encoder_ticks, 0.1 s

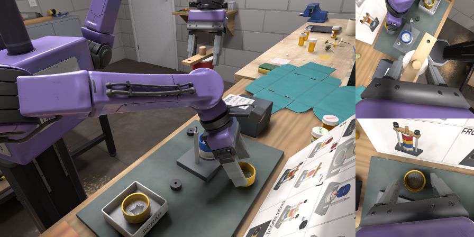R joints 114 7 60 72 80 69 40, 644 2 55, 44 4 -90, 8 -100 0, 80. L joints 164 17 14 90 30 -87 122, 502 172 242, 0 -41 -91, -100 1 0, 57. Torso joints 681. Base. Camera 685 -425 457, -35 77 -54, 92 38 -6
3340,2128,2732,2869,2956,2833,2502,80,3912,2244,2203,3077,2389,1053,3440,57,681,0,0,2048

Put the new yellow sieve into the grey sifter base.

3326,2126,2727,2870,2946,2817,2517,80,3912,2244,2203,3077,2389,1053,3440,49,681,0,0,2048
